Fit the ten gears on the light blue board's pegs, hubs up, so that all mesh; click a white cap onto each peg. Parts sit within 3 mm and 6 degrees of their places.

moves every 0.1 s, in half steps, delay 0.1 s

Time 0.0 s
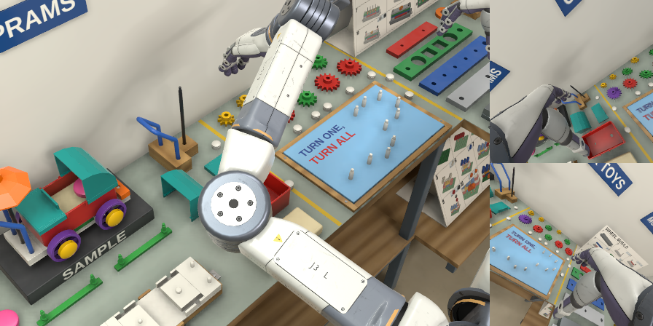C547 R618696521500600500430500571096t515488623i521606624m504606625r487607622l472604602e708648466 L511685476500600500570500429096t515512623i521394624m504394625r487393622l472396602e500669387

hold
R500496500 L500496500
R500482500e500482500 L500482500e500482500
R500466500e500464500 L500466500e500464500
R500450500e500452500 L500450500e500452500
R501442498e498450499 L501442498e503448502
R500446500e500452500 L500446500e502450501
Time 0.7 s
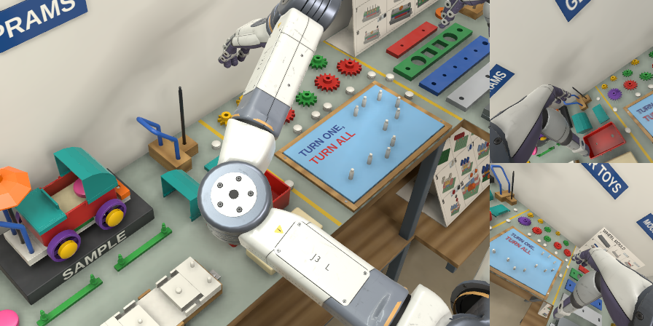C547 R618690521500600500430500571096t515488623i521606624m504606625r487607622l472604602e708643465 L511679476500600500570500429096t515512623i521394624m504394625r487393622l472396602e500663387

R500450500e500452500 L500450500e502450501
R500456500e500454500 L500456500e500454500
R500456500e500456500 L500454500e500456500
R500460500e500458500 L500460500e500458500
R500470500e502462501 L500470500e497464498
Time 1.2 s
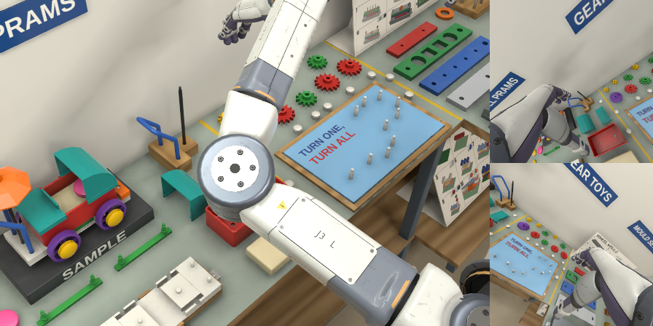C547 R618677521500600500430500571096t515488623i521606624m504606625r487607622l472604602e708631465 L511667476500600500570500429096t515512623i521394624m504394625r487393622l472396602e501651387

R500486500e502476501
hold
hold
hold
hold
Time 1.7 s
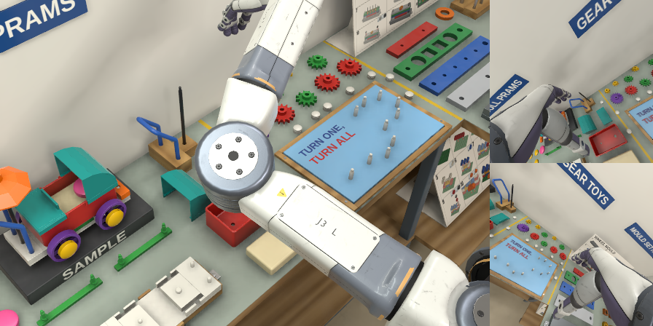C547 R618674521500600500430500571096t515488623i521606624m504606625r487607622l472604602e708626466 L511663476500600500570500429096t515512623i521394624m504394625r487393622l472396602e500647387

hold
B500499503
B500498512
B500495525
B500492538
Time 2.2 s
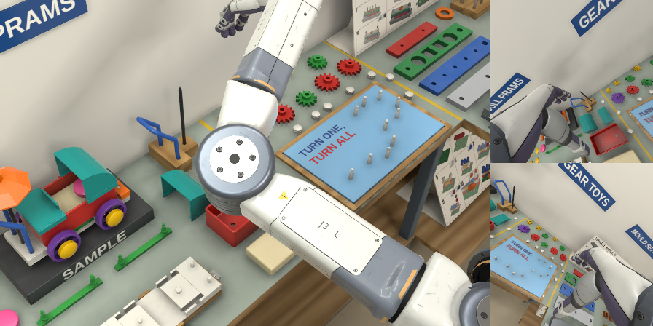C547 R615673522500600500428500569096t515488623i521606624m504606625r487607622l472604602e707626467 L509663474500600500572500431096t515512623i521394624m504394625r487393622l472396602e500646386

B500490549
B499489558
B498487566
B498486572
B497485576
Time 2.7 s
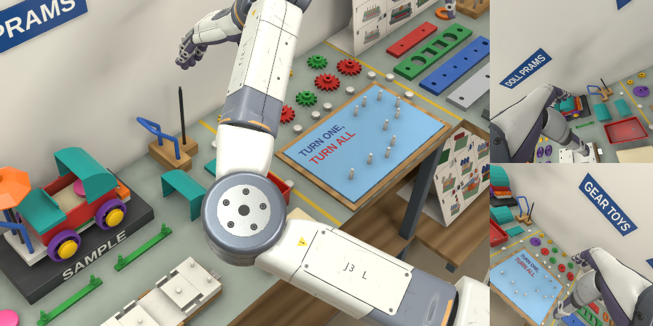C547 R587673521500600500415500553096t515488623i521606624m504606625r487607622l472604602e690626485 L493663453500600500585500447096t515512623i521394624m504394625r487393622l472396602e503646366

B496486577
B496487577
B495488575
B495489570
B495490564
